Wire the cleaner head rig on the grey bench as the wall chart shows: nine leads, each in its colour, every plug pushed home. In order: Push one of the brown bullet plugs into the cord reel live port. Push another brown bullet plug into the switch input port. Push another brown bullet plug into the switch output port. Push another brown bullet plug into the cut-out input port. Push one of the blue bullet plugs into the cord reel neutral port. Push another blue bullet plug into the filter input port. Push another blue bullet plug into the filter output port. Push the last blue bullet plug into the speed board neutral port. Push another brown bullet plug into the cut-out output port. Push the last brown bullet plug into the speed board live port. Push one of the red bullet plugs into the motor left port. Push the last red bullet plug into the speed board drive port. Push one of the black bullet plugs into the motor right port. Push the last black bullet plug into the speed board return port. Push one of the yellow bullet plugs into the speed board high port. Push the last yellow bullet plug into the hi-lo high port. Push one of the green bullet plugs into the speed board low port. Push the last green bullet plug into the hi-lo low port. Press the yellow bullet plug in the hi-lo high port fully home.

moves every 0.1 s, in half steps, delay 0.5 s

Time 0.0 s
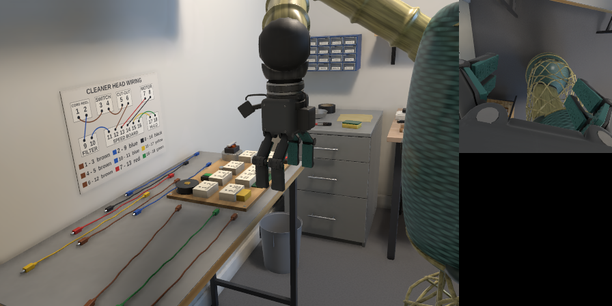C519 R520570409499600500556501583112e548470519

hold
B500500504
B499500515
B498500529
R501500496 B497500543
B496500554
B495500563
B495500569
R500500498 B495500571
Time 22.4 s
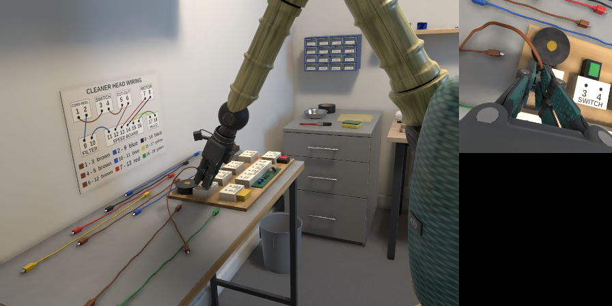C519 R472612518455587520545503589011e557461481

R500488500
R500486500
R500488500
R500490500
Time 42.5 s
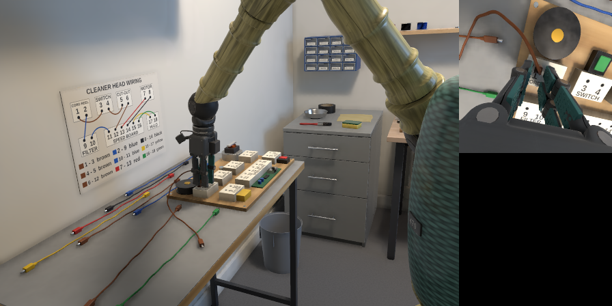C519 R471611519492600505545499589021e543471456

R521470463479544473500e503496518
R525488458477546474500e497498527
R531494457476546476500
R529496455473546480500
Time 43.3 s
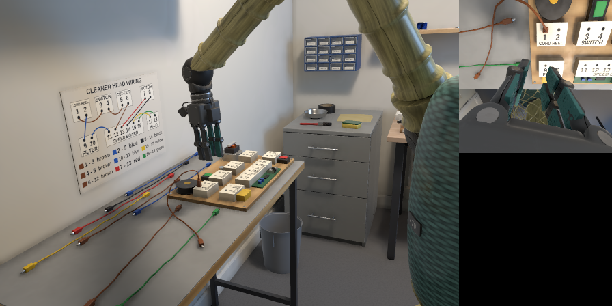C519 R481588507511598487576500565030e553466452

R536498450493550497500e535486456
R532500455497546500500e547480469
R526506467497540500500e548476495
R519508479498532501500e535484497
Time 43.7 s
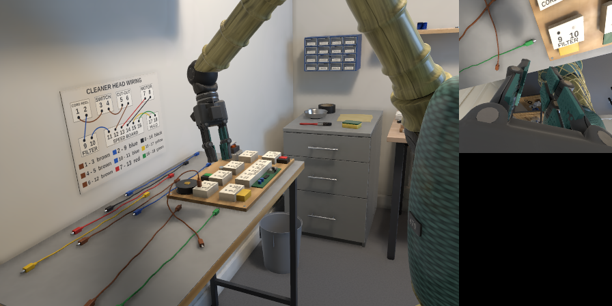C519 R487587498513592463594500534030e555463455

R510510486500524500500e516494489
R505508489502516499500
R504506495500508500500
hold
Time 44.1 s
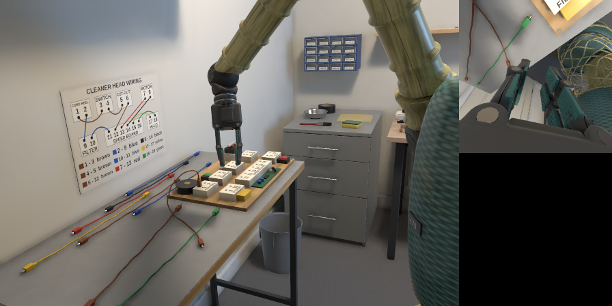C519 R495587487499590457600500498030e565459449

hold
hold
hold
hold
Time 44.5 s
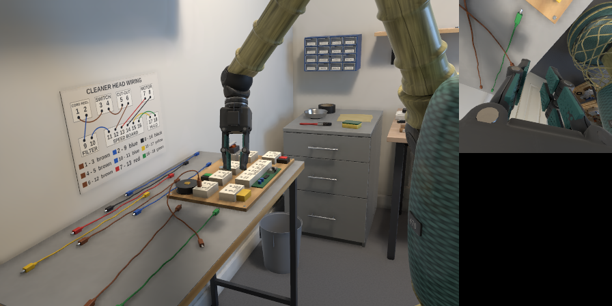C519 R497589484492590457598500481030e567458446

R490508490491494501500
R479516478481488501500
R468526469472484502500
R462534460463480504500
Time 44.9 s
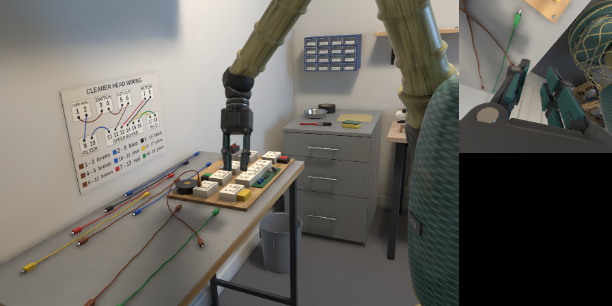C519 R497589484492590457598500481030e567458447

R458538454458476503500e428536617
R454540452457474501500
R450542450456476499500
R450542450454476498500
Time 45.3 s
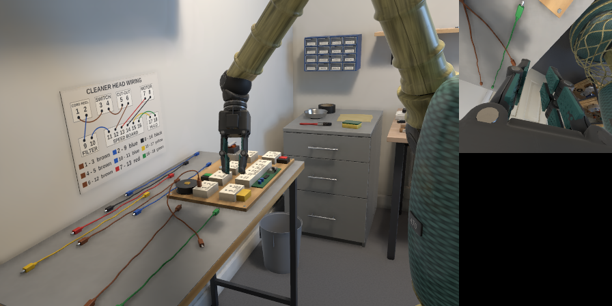C519 R494592481494585448599499487030e562459458

R452544453458476495500
R456544455461478493500e412596562
R467544457469484495500e424588538
R477542460478488496500e443572523
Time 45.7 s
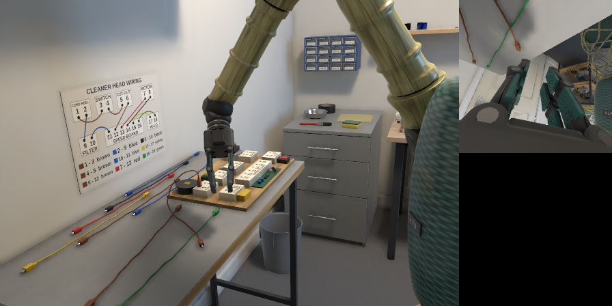C519 R484600471505566425600499506030e544470482

R487534470486494498500e460552513
R493526480492498499500e475534506
R499514488
hold
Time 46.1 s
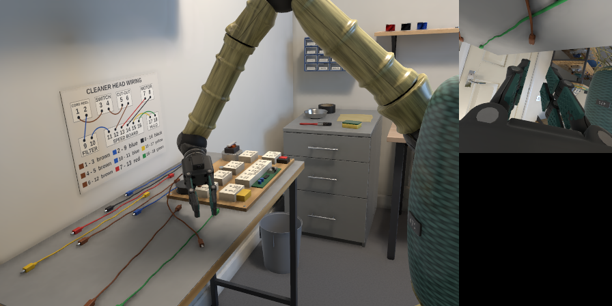C519 R474610461522540411597499524030e526490496

R502498499500500500500
R500500500
R500502500500500500493
R503512500
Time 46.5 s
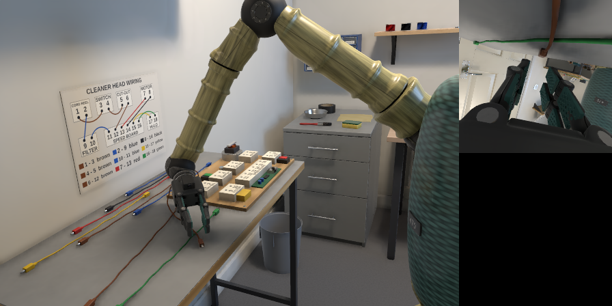C519 R471617455528531409596500529030e519498497

R504524502
R501526502500498500500
R500520500
R502510499500500500500
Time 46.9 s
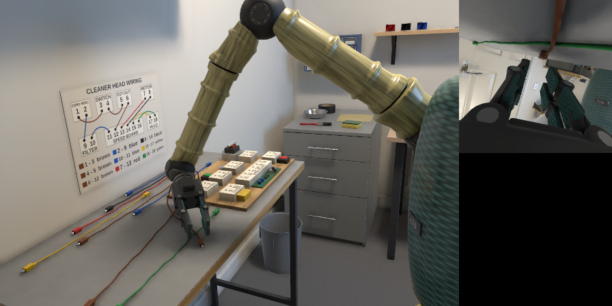C519 R471617455528531409596500529028e519498497

R502506499500500500490
R502506499500500500490
R502506499502500499490
R500506497502500499493
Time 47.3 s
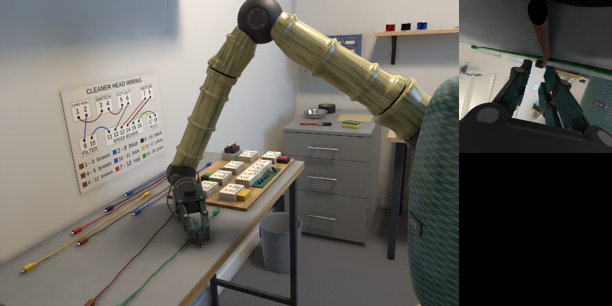C519 R472622455528531409595500530023e517501498

R500506497501500502494
R502506499501500502494
R502506499502500499494
R502506499502500499494
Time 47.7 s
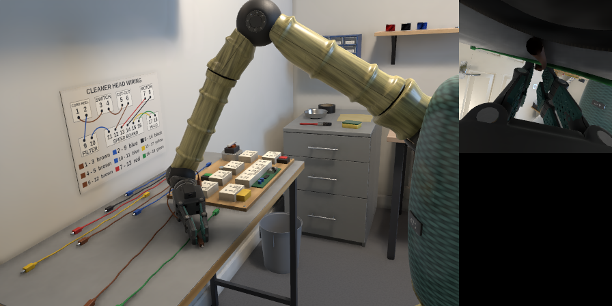C519 R472622456528530409595500530013e517502499

hold
hold
hold
hold
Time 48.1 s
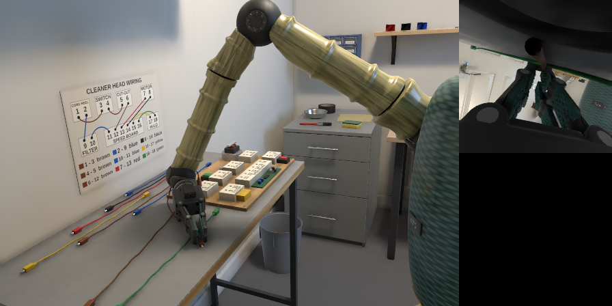C519 R472622455528530409595500530011e517502499

R502482499508500501500
R503458500515500504500e531446464
R505434511525500507500e550420446
R506428525534500510500e563410434
R507436544544498513500e567412421
R509446557549494514500e564424411
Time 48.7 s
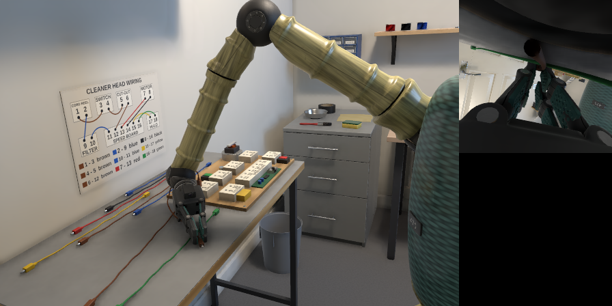C519 R472621456528532409596500530011e518500498

R508452560550488516500e560438404
R510456559549482517500e553454404
R509458562549478517500
R511460561547478518500
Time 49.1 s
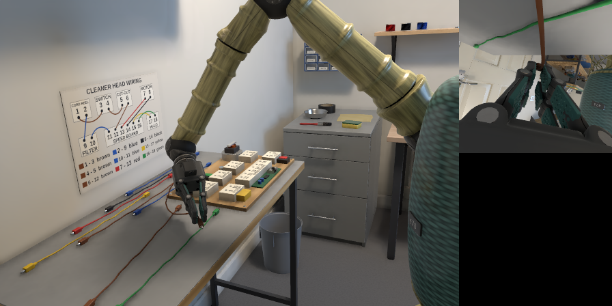C519 R473607461524555420596500529011e531482484

R511462561547476521500
R512464562545476522500e558470437
R512466565544478525500e564468460
R512474570543478526500e559472456
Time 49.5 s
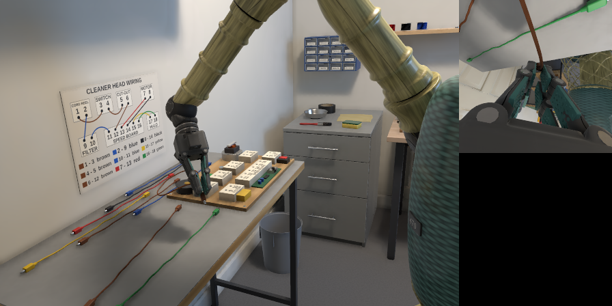C519 R475596475522582448592500540011e543470465

R513486574542476529500
R512500577541476530500
R515508587539476531500
R514510600533474530500
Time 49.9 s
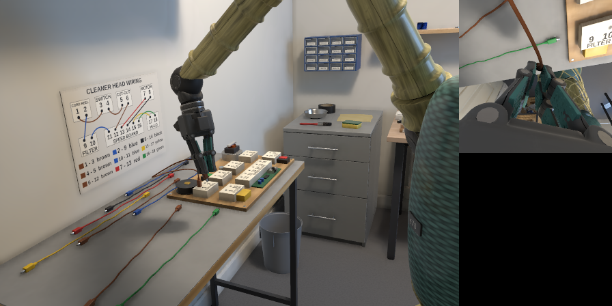C519 R478588491510598485583500556011e557463452

R514506614523470523500
R513510626512468511500e512480618
R512528618505468504500e501492636
R511548592501470502500e493502637
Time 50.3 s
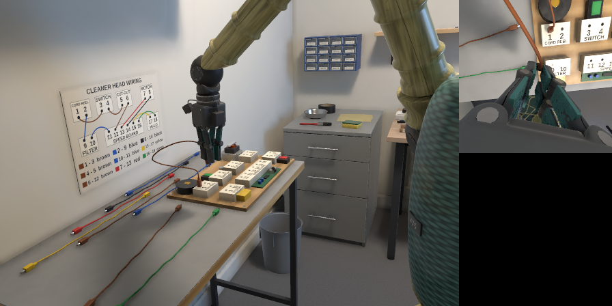C519 R480587507490599511573500569011e566459446

R505562553501478502500e482512603
R504566519503488500500e472518564
R502556503e472518537
R502540499e480514524
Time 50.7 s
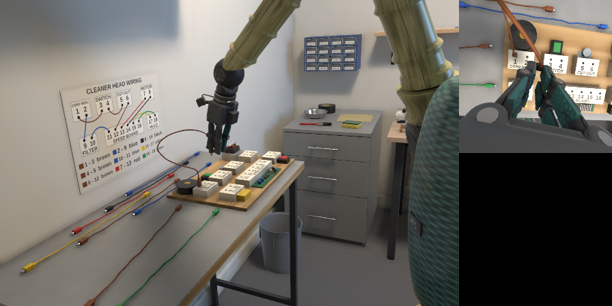C519 R483590533476595517555499584011e569455470

R503522500e488508514
Re496502505
R498498497
hold
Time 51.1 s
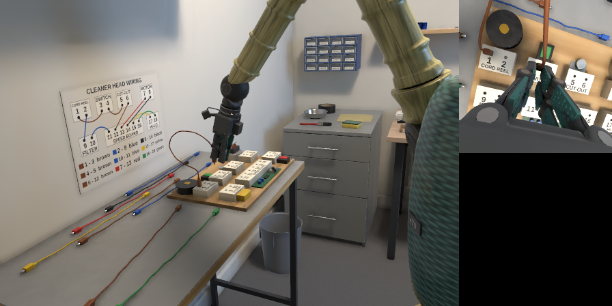C519 R484603540473595515546498589011e565458487

hold
hold
R502500499
R500506500
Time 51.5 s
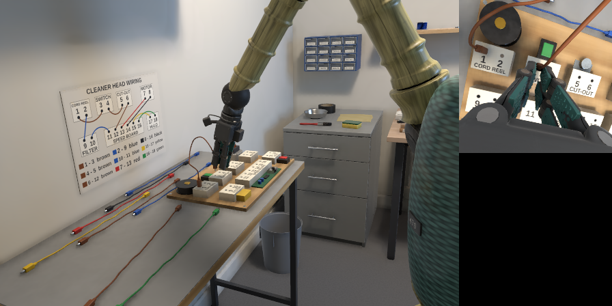C519 R484606540473595515546498589011e563459488

R501518502498500501500
R500522503
R498518501
R499514498
R500514497
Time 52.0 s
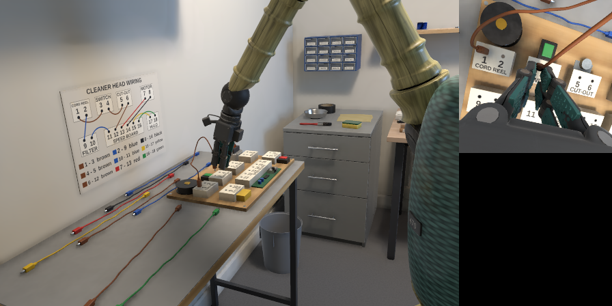C519 R484606540473595515546498589011e563459488

R502520499
R502522499
R502522499
hold
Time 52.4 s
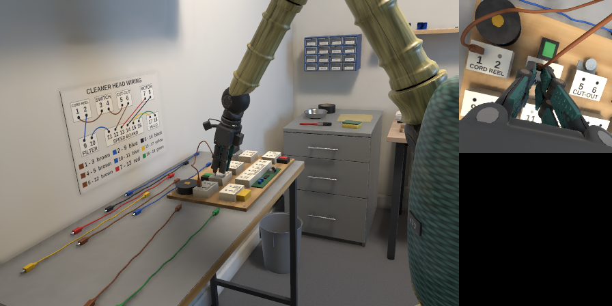C519 R484610540473595514545500589011e561461492

hold
hold
hold
R502506499
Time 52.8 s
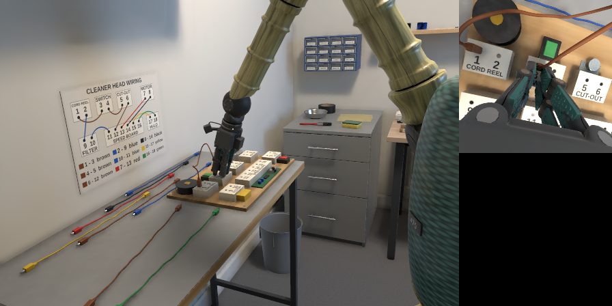C519 R484613540472595515546499589011e560461493

R502498499
R502496499
hold
hold
R502498499500500500514
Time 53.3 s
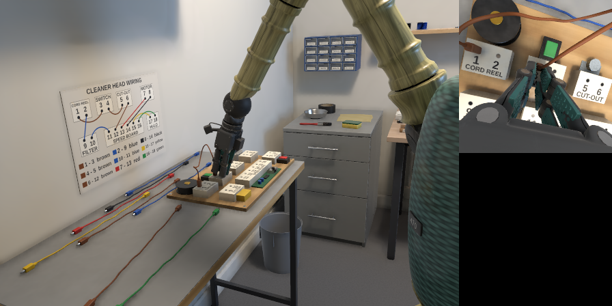C519 R484613540472595515546499589011e560461493

R502500499500500500510
hold
hold
hold
hold
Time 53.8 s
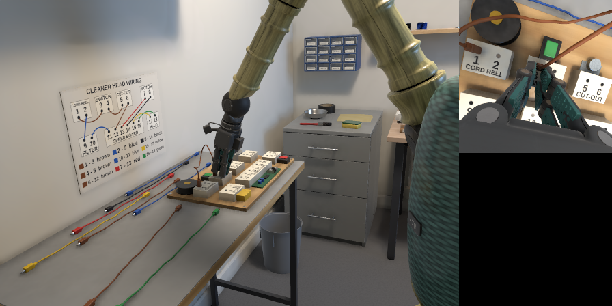C519 R484613540473595515546499589011e560461493

R507478495
R514452492500498500509
R519422489499496498500
R518404490497494495500e563464454
R512392499495482486500e563470468
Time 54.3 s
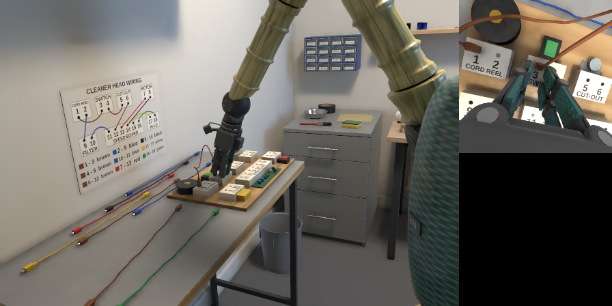C519 R484613540473595515546499589021e560461493

R505386504491468477500e557478497
R499390506489460471500e538488512
R493406500491456467500
R478436476496456466500
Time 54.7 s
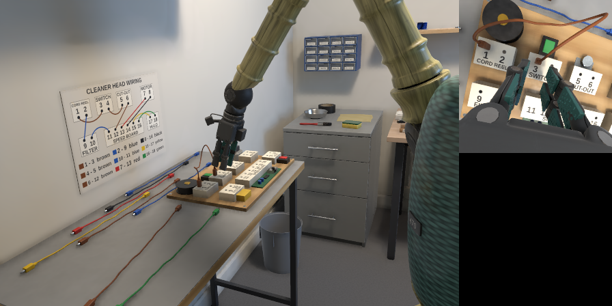C519 R487600539473595513544500590030e571455486

R466462451499456467500
R458482434500456466500
R453490426501456467500
R449496421504456468500
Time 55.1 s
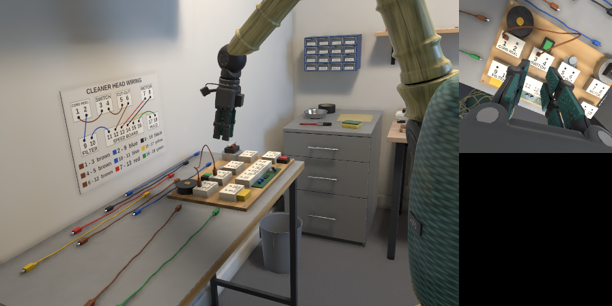C519 R488576539488599503520500598030e580452487

R449498416507456468500
R446500413511456470500
R449506414512456472500
R451528417509452481500
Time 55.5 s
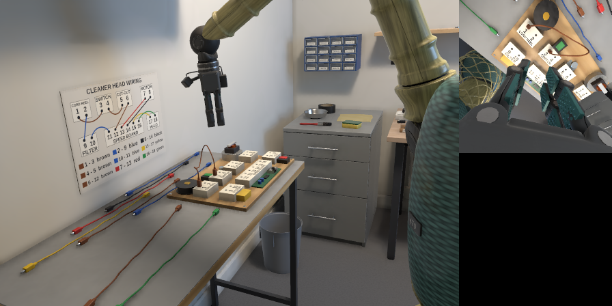C519 R481568528512599503487499599030e569456482

R454552420506448491500
R456568423504448495500
R458576427502448499500e467526457
R462578432498450501500
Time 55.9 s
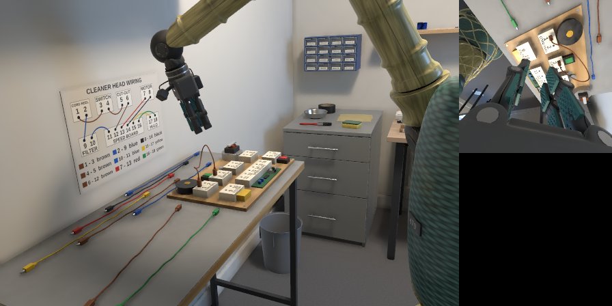C519 R469567510532593517454499589030e554463470

R466568441498456501500
R473558451498464501500
R476548458500470503500
R484534470500476503500
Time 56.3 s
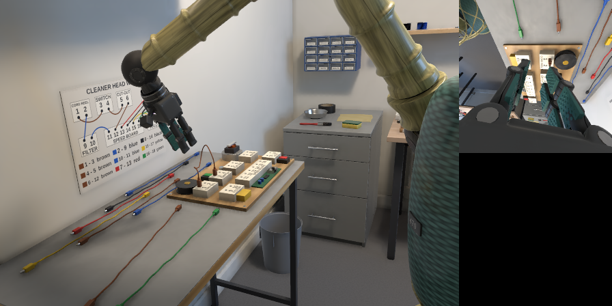C519 R459579492529589534424500565030e545469460

R489522478498484501500
R495512489498492501500
hold
hold
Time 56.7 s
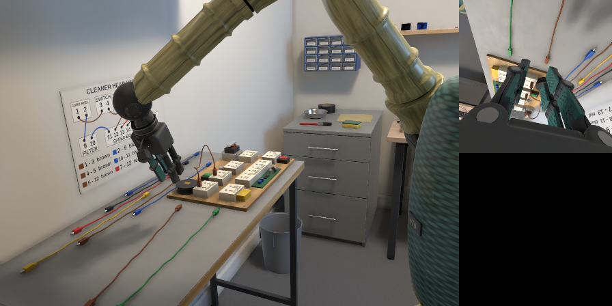C519 R452594480518590541408501538030e540474454

hold
hold
R500506507512500496500
R500514514524500493500e476528463
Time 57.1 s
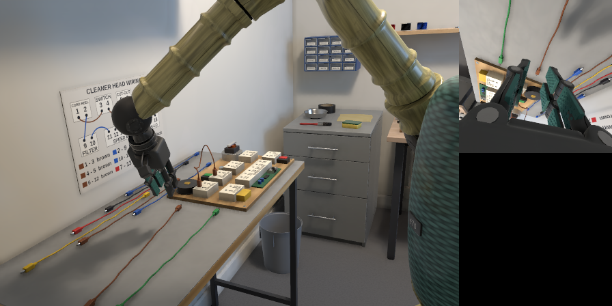C519 R449598476513590542404500528030e539475453

R498524518536498489500e463542465
R498530528546498485500e453554467
R498536528551498486500e442566473
R497536527554498486500e438572485
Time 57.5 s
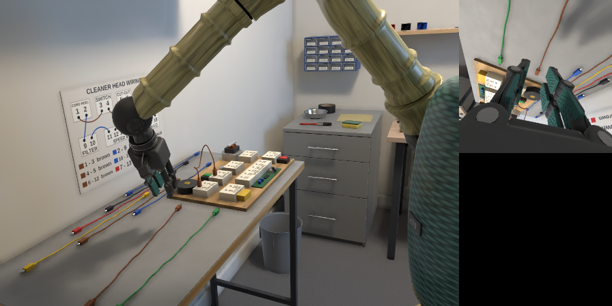C519 R450598476513589543404500528030e538476451

R500540532553498485500e436580489
R501542536551498486500e438582495
R507538544539498490500e447566522
R511532551526498492500e461544549
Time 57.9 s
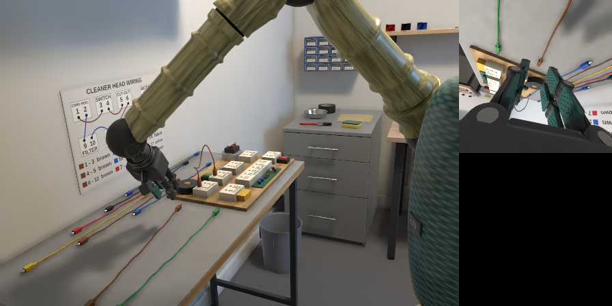C519 R449603481520572567404501528030e528487445

R512524548514498495500e477524543
R510518535e488512521
R506506515503500500500e495504506
hold
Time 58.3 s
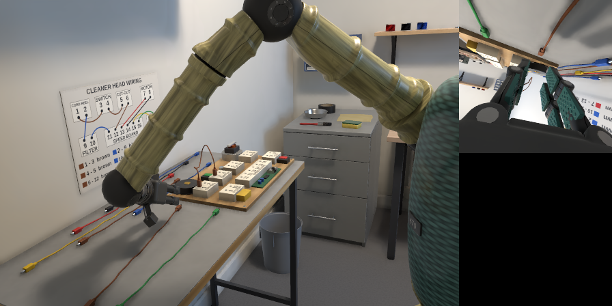C519 R449612489525540588404500527030e516503447

R501500502
hold
R501502502500500500493
R501512502500502500500
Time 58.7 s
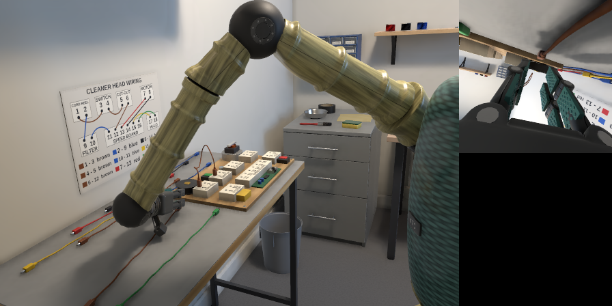C519 R451617498525531592404501526030e512506453

R499522498502504499500
R499524498502504499500
R500518500
R500510500
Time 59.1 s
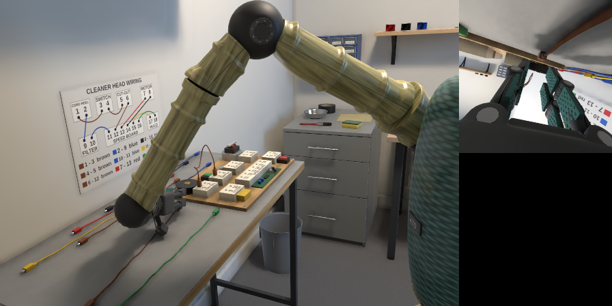C519 R451617498525531592404500526030e512506453

hold
R500506500500500500477
hold
hold
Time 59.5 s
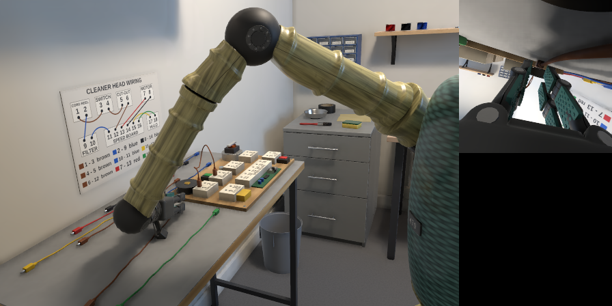C519 R451621498528530591404500529023e510510452

hold
hold
hold
R503482500491500501500
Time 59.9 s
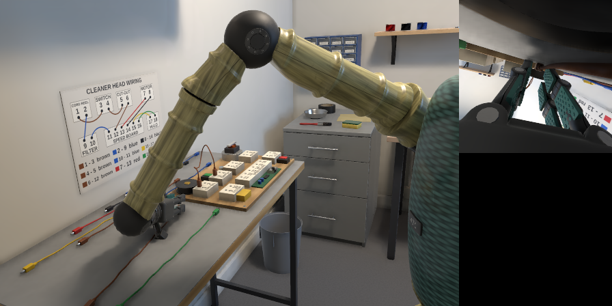C519 R451622498527529592404499529012e510511452

R503456498485500503500
R502430489476500507500e545422547
R501420477465500510500
R498424462456502514500
R499434447452502515500
